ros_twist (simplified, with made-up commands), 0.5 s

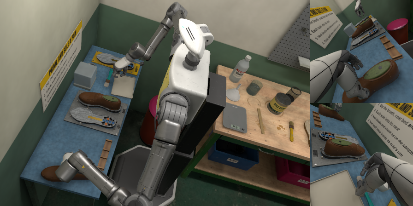R 394 -326 104, 0 0 -100, 76 64 0, 6, tips 17 34 122, 19 67 123, 7 47 80, -11 43 72. L 446 361 84, 0 0 -100, -30 95 0, 69, tips 12 -8 134, 25 -93 135, 6 -94 136, -11 -94 131. Base. Camera 231 931 1439, -7 -64 -76, -95 -18 24

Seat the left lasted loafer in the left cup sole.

right_twist: {linear: {x: 0.000, y: 0.000, z: 0.000}, angular: {x: 0.00, y: 0.00, z: 0.00}}
right_gripper: {position: 0.006}
right_thumb: {thumb_x: 0.000, thumb_y: 0.000, thumb_z: 0.000}
right_index: {index_x: 0.000, index_y: 0.000, index_z: 0.000}
right_middle: {middle_x: 0.000, middle_y: 0.000, middle_z: 0.000}
right_ring: {ring_x: 0.000, ring_y: 0.000, ring_z: 0.000}
left_twist: {linear: {x: 0.001, y: -0.001, z: -0.045}, angular: {x: 0.01, y: -0.01, z: -0.02}}
left_gripper: {position: 0.069}
left_thumb: {thumb_x: 0.000, thumb_y: 0.000, thumb_z: 0.000}
left_index: {index_x: 0.000, index_y: 0.000, index_z: 0.000}
left_middle: {middle_x: 0.000, middle_y: 0.000, middle_z: 0.000}
left_ring: {ring_x: 0.000, ring_y: 0.000, ring_z: 0.000}
cmd_vel: {linear: {x: 0.000, y: 0.000}, angular: {z: 0.000}}
